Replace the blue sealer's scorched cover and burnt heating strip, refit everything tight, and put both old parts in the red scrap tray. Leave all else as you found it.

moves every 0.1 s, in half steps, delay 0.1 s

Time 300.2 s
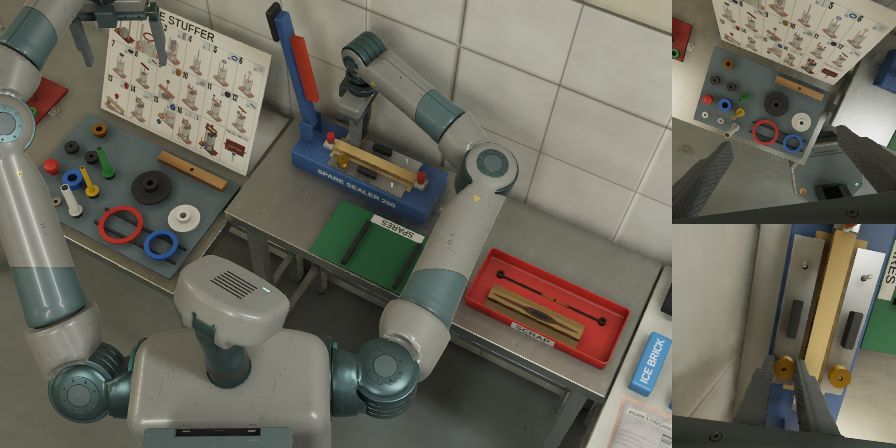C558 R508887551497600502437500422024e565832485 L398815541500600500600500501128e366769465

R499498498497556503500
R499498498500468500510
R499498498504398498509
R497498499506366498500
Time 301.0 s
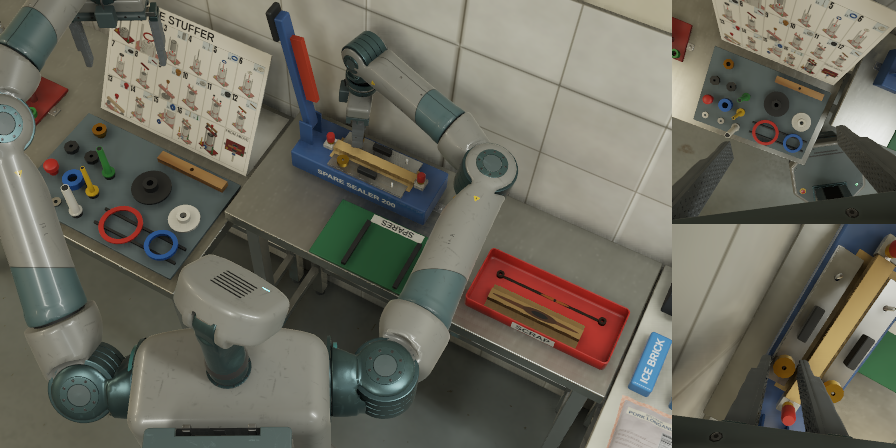C558 R508887551496600502506502400033e565833485 L398815542500600500600500501128e366769465

R501498497507354497500
R501498497507354495500
R499498498507354495500
R499498498505354496500
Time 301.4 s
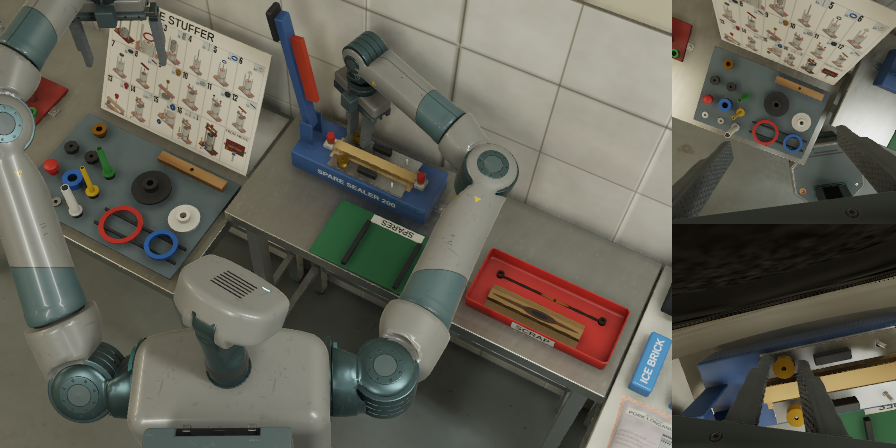C558 R508887551496600502577504436033e565833485 L398815541500600500600500501128e366769465

R499498498506352498500
R499498498506352498500
R499498498506354498500
R498498496505362496500
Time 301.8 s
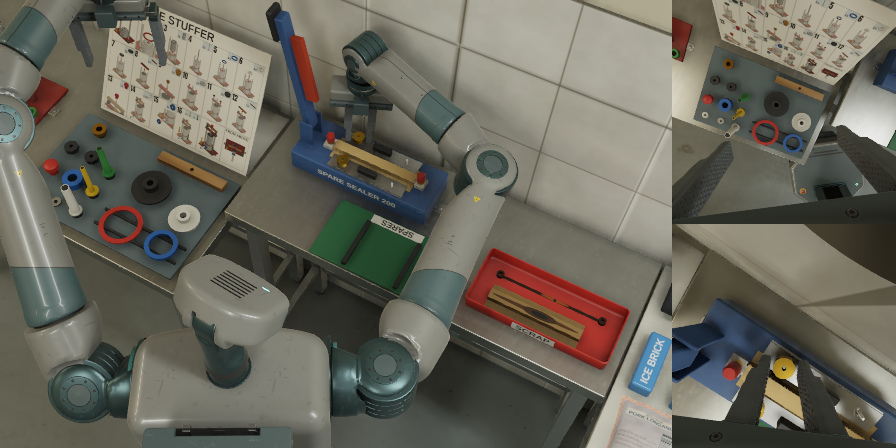C558 R508887551496600502599504513033e565833485 L398815542500600500600500501128e366769465

R498498496505400496500
R499498498504442498500
hold
R501498497
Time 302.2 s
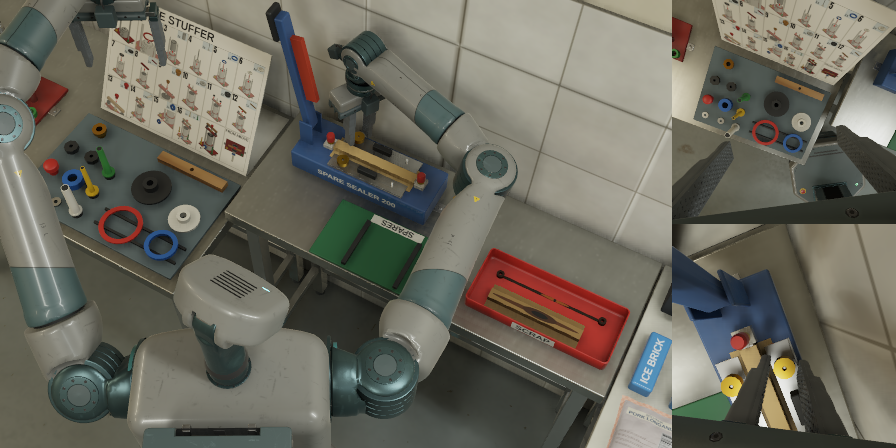C558 R508887551496600502584502554033e565833485 L398815542500600500600500501128e366769465

hold
hold
R499498498498546501483e494494502
R499498498496592502500
